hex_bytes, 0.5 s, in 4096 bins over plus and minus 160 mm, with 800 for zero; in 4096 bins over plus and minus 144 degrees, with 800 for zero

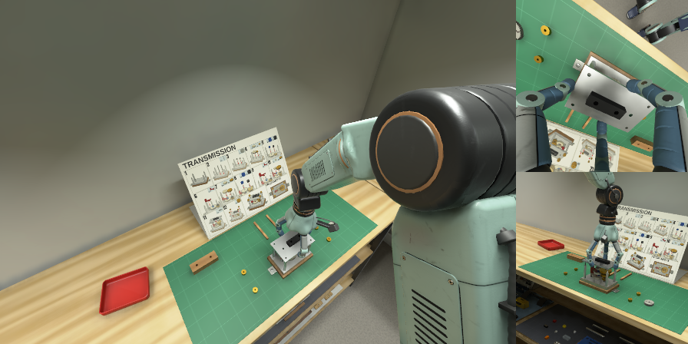R 123 622 388, 0 100 0, -81 0 -58, 84, tips 0 -52 147, 42 24 147, -43 24 147. Base. Camera 724, 0 66 75, 100 0 0

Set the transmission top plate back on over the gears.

8097F485C7FB7FC7F9840800800800800800800800800800800800800
